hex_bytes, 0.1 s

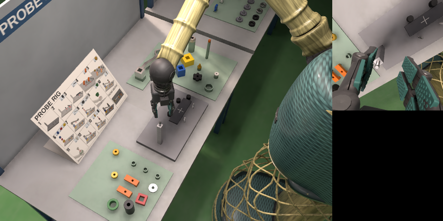R -3 1043 706, 1 100 0, 98 -1 19, 47. Base. Camera 1281, 1 83 56, 100 -1 0

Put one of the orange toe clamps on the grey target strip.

7367287EB7FF7EA73C9F6800800800
